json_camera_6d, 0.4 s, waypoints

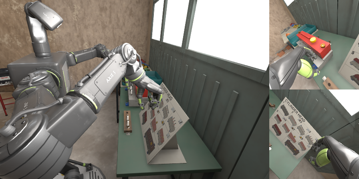R 51 65 522, -4 92 40, 94 -10 33, 25, tips 15 27 124, 24 67 126, 6 67 125, -10 40 66, -21 39 60. L -37 -24 980, 23 91 34, -30 40 -86, 35, tips 16 -22 124, 24 -72 125, 6 -71 125, -10 -40 66, -21 -39 60. Base. Camera 1403, 3 -91 -40
{"right": {"position": [0.051, 0.065, 0.522], "rotation": [-0.341, -0.388, 0.856, 0.939, -0.102, 0.328], "gripper": 0.025, "thumb": [0.015, 0.027, 0.124], "index": [0.024, 0.067, 0.126], "middle": [0.006, 0.067, 0.125], "ring": [-0.010, 0.040, 0.066], "little": [-0.021, 0.039, 0.060]}, "left": {"position": [-0.037, -0.024, 0.980], "rotation": [0.924, -0.100, -0.370, -0.303, 0.402, -0.864], "gripper": 0.035, "thumb": [0.016, -0.022, 0.124], "index": [0.024, -0.072, 0.125], "middle": [0.006, -0.071, 0.125], "ring": [-0.010, -0.040, 0.066], "little": [-0.021, -0.039, 0.060]}, "base": [0.000, 0.000, 0.000]}

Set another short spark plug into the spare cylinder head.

{"right": {"position": [0.051, 0.065, 0.522], "rotation": [-0.341, -0.388, 0.856, 0.939, -0.103, 0.328], "gripper": 0.025, "thumb": [0.015, 0.027, 0.124], "index": [0.024, 0.067, 0.126], "middle": [0.006, 0.067, 0.125], "ring": [-0.010, 0.040, 0.066], "little": [-0.021, 0.039, 0.060]}, "left": {"position": [-0.042, 0.050, 0.853], "rotation": [0.858, -0.036, -0.512, -0.465, 0.368, -0.805], "gripper": 0.035, "thumb": [0.015, -0.021, 0.124], "index": [0.023, -0.071, 0.126], "middle": [0.006, -0.072, 0.126], "ring": [-0.010, -0.040, 0.065], "little": [-0.022, -0.039, 0.059]}, "base": [0.000, 0.000, 0.000]}
